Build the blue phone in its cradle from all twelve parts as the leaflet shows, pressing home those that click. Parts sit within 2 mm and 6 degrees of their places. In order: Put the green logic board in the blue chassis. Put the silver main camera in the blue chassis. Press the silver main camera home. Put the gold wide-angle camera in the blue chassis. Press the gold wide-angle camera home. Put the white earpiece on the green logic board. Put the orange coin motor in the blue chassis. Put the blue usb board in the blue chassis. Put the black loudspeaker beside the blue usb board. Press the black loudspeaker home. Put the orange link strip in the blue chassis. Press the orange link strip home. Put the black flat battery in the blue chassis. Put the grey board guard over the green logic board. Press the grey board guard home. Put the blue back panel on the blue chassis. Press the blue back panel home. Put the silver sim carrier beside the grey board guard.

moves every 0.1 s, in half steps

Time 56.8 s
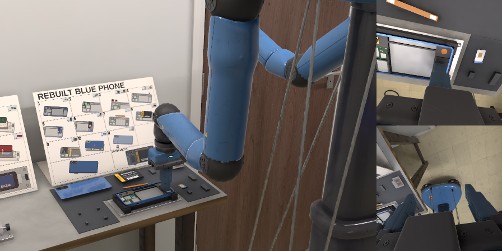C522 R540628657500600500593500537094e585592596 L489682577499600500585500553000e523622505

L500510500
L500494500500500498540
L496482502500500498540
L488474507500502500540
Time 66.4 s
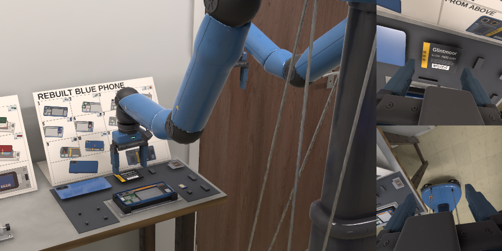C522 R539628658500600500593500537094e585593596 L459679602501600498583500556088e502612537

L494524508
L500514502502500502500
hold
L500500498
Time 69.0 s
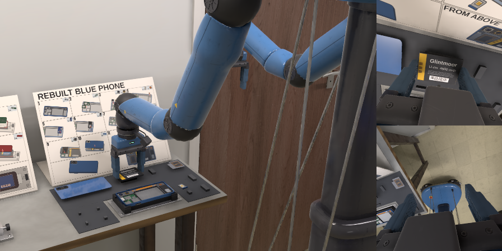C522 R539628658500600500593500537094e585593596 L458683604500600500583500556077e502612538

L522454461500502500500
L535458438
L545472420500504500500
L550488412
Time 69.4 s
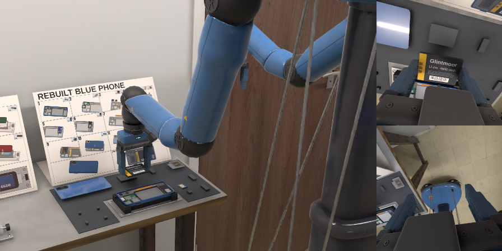C522 R539628658500600500593500537094e585593596 L465675591499600501584500555077e510618524

L550500412498504498500
L545510422
L537518436
L524520457500502500500
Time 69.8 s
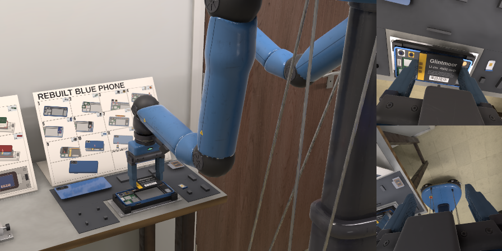C522 R539628658500600500593500537094e585592596 L475676574500600500585500553077e520622508

L513518475
L506512490
hold
hold
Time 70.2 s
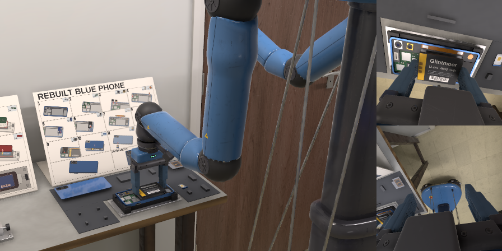C522 R539628658500600500593500537094e585593596 L477679571500600500585500552077e523622505

L500498500
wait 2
L502506500
L502510500
L500510500
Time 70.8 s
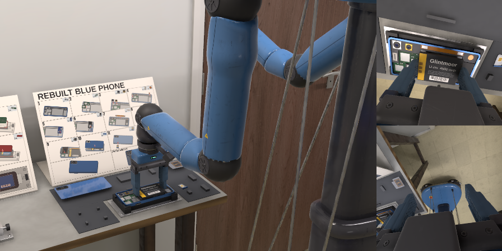C522 R539628658500600500593500537094e585593596 L477680571500600500585500552077e523622505

L500506500
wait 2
L500500498500500500510
L500500498500500500508
hold
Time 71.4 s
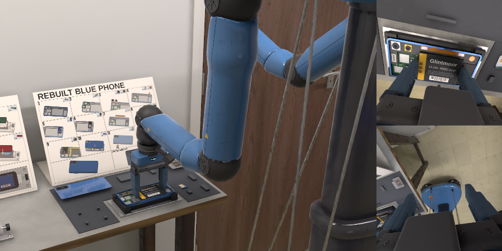C522 R539628658500600500593500537094e585593596 L477681571500600500585500552077e523622505

hold
hold
hold
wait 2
L502490508500500500472
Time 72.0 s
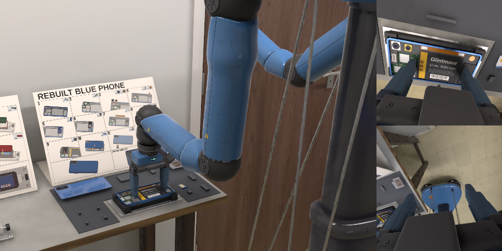C522 R539628658500600500593500537094e585593596 L477681571500600500585500552085e523622505

L507480518
L512476536
L516478553
L523482573
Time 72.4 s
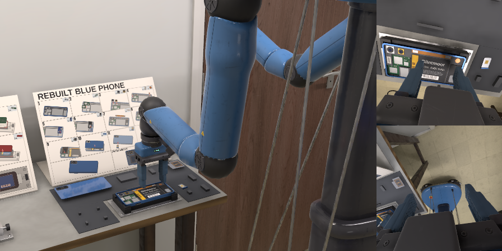C522 R539628658500600500593500537094e585593596 L479677577500600500585500552057e520622510

L528486587
L530490591
L530496591
L530500591
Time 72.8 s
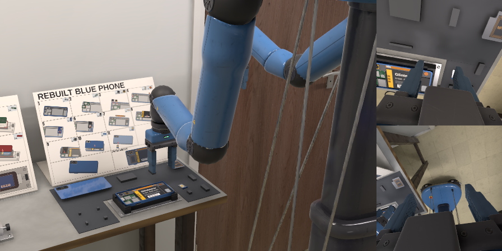C522 R539628658500600500593500537094e585593596 L486675598500600500585500552057e516619524

L530504591
L530510591
L528518587
L523526573
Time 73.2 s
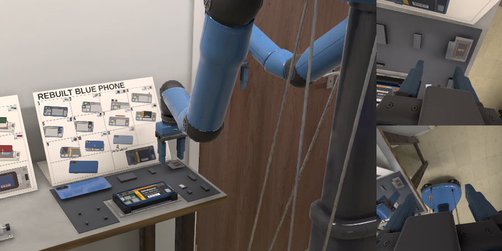C522 R539628658500600500593500537094e585593596 L492678619500600500585500552057e513612542

L518530555
L512530536
L505524516
L500514504
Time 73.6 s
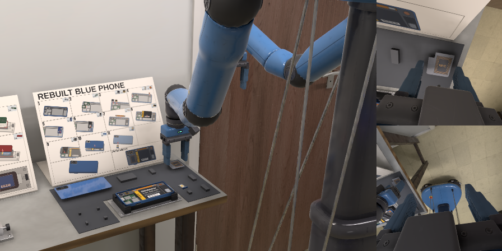C522 R539628658500600500593500537094e585593596 L495684627500600500585500552057e513607552

hold
hold
hold
L500504500
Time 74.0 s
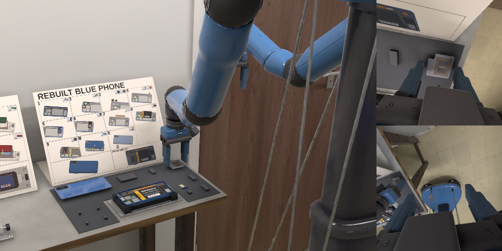C522 R539628658500600500593500537094e585593596 L495685627500600500585500552057e513607552

L500510500
L500510500
L500506500
L500504500
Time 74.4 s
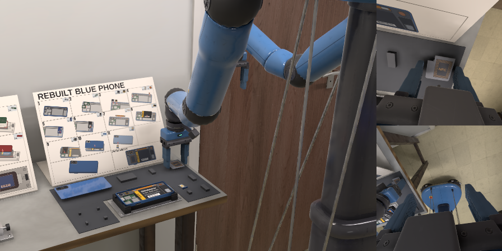C522 R539628658500600500593500537094e585593596 L495687627500600500585500552057e513606552

hold
hold
L500498500500502500487
hold
hold
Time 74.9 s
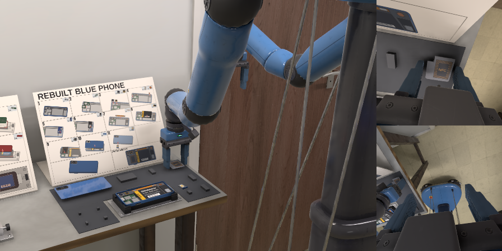C522 R539628658500600500593500537094e585593596 L495687628500600500586500552057e512606553

hold
hold
L502500498500500500496
hold
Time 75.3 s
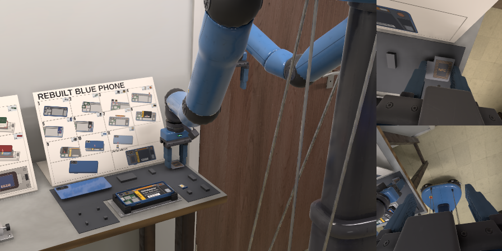C522 R539628658500600500593500537094e585593596 L495687627500600500586500552046e513606553

hold
L500500500
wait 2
L498486496
L496474490
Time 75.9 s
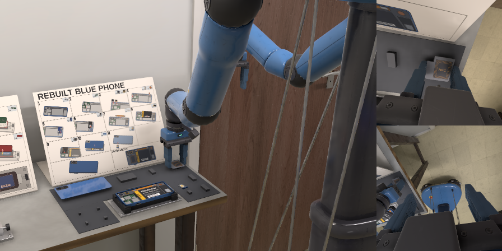C522 R539628658500600500593500537094e585593596 L495687627500600500586500552046e513607552

L489464474
L480460455
L469464433
L460470418
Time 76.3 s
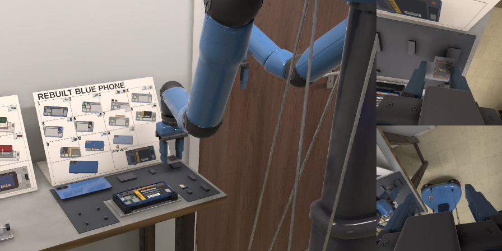C522 R539628658500600500593500537094e585593596 L491678618500600501586500552046e513613541

L458478410
L458488408498498500500
L456494406
L456496406
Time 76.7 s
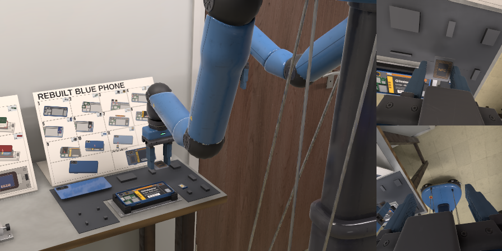C522 R539628658500600500593500537094e585593596 L481674598500600500585499552046e514619525

L456500408
L456504408
L458508406
L458512410
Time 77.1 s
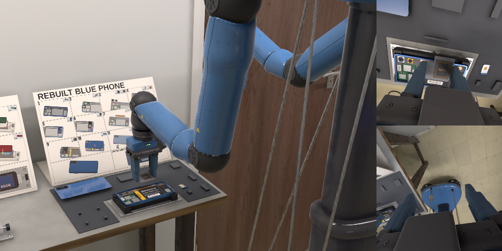C522 R539628658500600500593500537094e585593596 L472675577501600500585499552046e518621512

L463514422
L469514433
L478514453
L487514473
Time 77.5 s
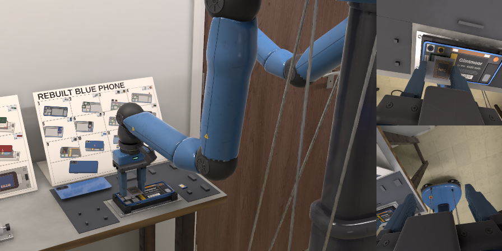C522 R539628658500600500593500537094e585593596 L465678563500600500585499552046e521622506

L493510488
hold
hold
hold
hold
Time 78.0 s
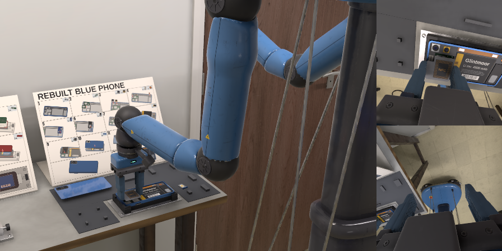C522 R539628658500600500593500537094e585593596 L464679561500600500585500552046e521622506

L500506500
L500512500
L500510500
L500506500
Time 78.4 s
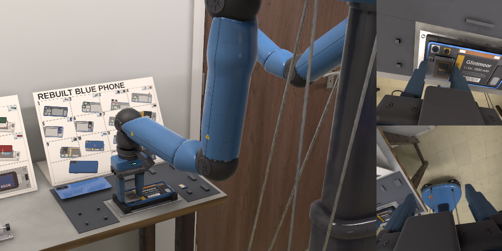C522 R539628658500600500593500537094e585593596 L464681561500600500585500552046e521622506

hold
hold
hold
L502500498500498500510
L502500498500498500508
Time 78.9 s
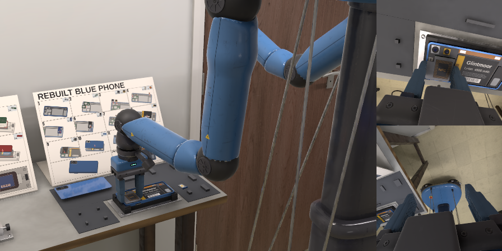C522 R539628658500600500593500537094e585593596 L464681561500600500585500553046e522622506

L500500500
hold
hold
hold
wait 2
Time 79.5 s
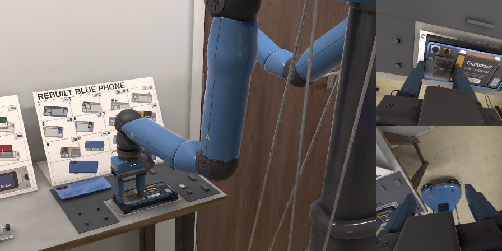C522 R539628658500600500593500537094e585593596 L464682561500600500585500553054e522622506

L498496500500502500500
L498494500500502500460
hold
L500498500
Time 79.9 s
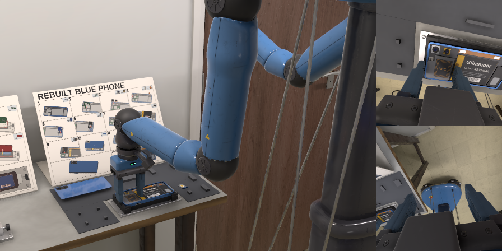C522 R539628658500600500593500537094e585593596 L464681561500600500585500552053e521622506

hold
hold
hold
L500500500
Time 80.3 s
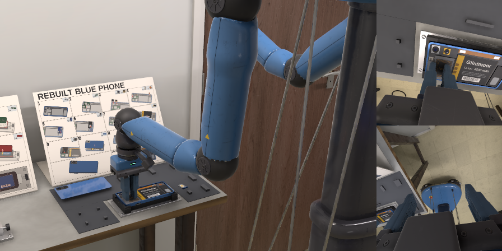C522 R539628658500600500593500537094e585593596 L464681561500600500585500552014e521622506

L500504500
L500510500
L500512500
L500514500
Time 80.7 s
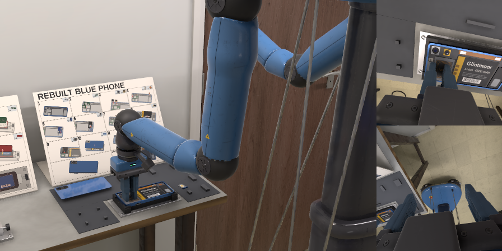C522 R539628657500600500593500537094e585592596 L464682561500600500585500552014e521622506

L500520500
L500526500
L500526500
hold
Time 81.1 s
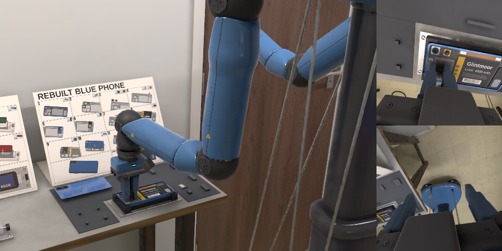C522 R540628657500600500593500537094e585592596 L464682561499600500585500552014e521622506

hold
L500510500
L500496500500500498540
L496486502500494500540
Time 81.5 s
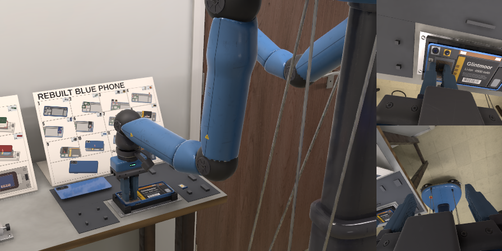C522 R539628658500600500593500537094e585593596 L464681562500600500585500553014e521622506

L490476506500486500540
L483474513500474500540
L471478519500462500540
L461484524500452500540
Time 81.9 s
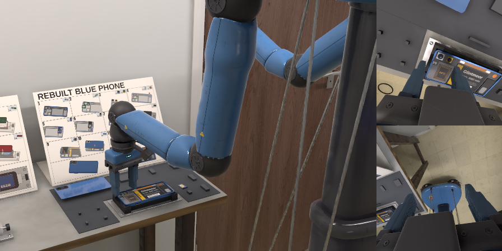C522 R540628657500600500593500537094e585593596 L458676565500600500570500571054e517621510

L453488530500444500536
L449492534500440500500
L449494532500440500500
L453496530500442500500
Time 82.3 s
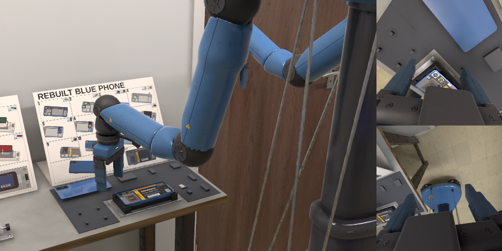C522 R539628658500600500593500537094e585593596 L447675572501600500531500595086e508619518

L453498530500440502500
L453502530500440502500
L453506532500440500500
L451512532500440500500
